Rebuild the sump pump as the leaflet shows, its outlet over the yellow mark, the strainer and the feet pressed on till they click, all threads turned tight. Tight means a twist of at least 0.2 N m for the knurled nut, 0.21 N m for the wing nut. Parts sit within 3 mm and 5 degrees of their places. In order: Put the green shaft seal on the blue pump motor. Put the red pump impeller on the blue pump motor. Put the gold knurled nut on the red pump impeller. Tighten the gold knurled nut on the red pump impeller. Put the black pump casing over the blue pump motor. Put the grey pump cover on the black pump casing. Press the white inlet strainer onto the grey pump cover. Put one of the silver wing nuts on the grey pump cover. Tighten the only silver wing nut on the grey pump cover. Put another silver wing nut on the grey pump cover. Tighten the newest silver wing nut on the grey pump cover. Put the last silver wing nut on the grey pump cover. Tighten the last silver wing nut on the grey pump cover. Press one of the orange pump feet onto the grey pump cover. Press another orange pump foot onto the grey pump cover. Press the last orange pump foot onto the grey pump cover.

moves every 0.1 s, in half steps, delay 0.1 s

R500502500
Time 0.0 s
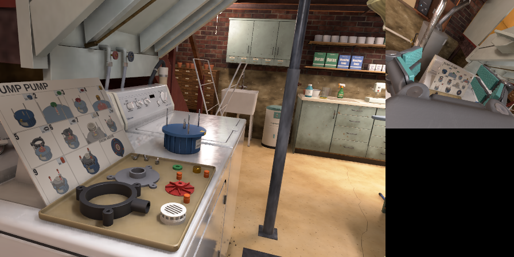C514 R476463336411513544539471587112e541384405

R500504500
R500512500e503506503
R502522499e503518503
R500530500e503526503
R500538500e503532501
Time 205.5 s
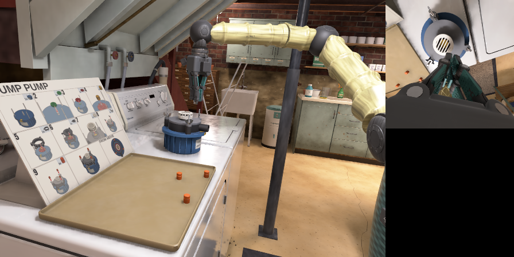C514 R505531506499600500582500557003e625476525

R535516532e520594540
R520522514e510564524
R506520500e500534511
R499514492e496524508
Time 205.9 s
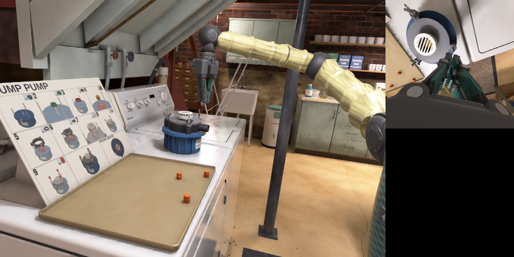C514 R512534514500600499583501556003e629496534

R499506490e498520507
R499502492e499514504
hold
hold
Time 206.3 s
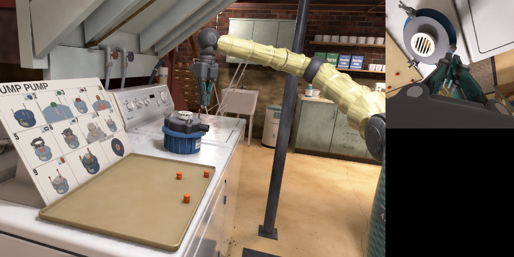C514 R512536514500600500583500556003e628499535

R500502500
hold
hold
hold
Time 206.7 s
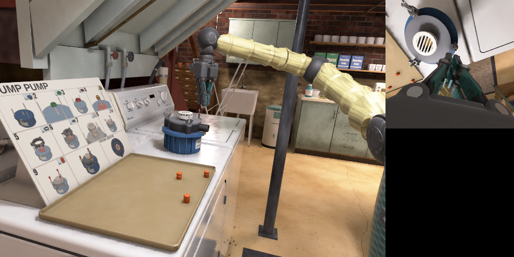C514 R512535513500600500583500556003e628500535

hold
hold
hold
R499498492
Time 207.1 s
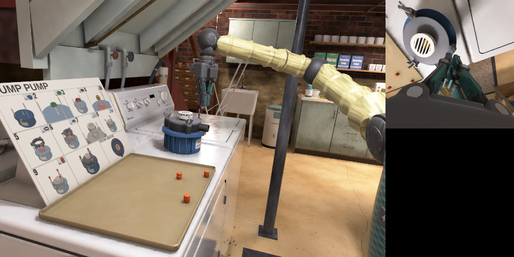C514 R512536514500600499583500556003e628500535

R499498492
R500498494
hold
hold
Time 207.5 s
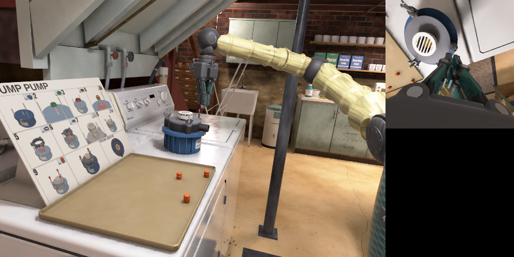C514 R512536513500600500583500556003e628499535

hold
R495504515e497510503
R490504525e489520506
R488506527e489522506
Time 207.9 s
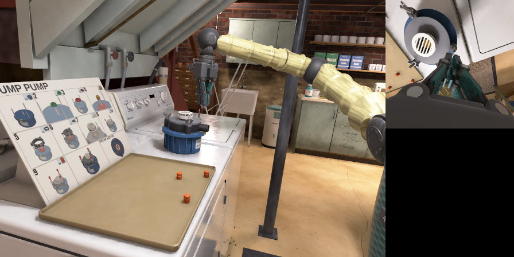C514 R511536515500600500583500556003e628501536

R489508523e489518504
R494508513e492512503
R499510503
R501508497
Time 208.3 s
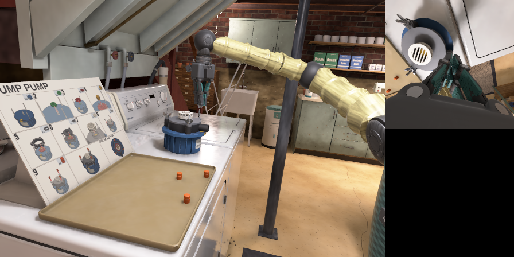C514 R509537520501600499583500556003e626505537

R501510496
R501510496
R499514496e499512503
hold
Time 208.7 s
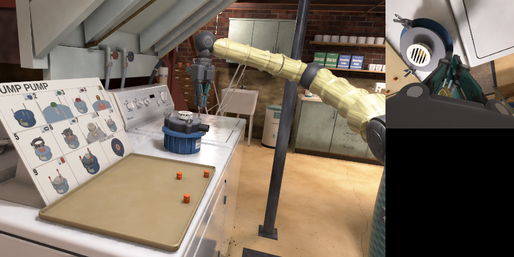C514 R509538520500600500583500556003e626506537

R502506499
hold
hold
R501512497
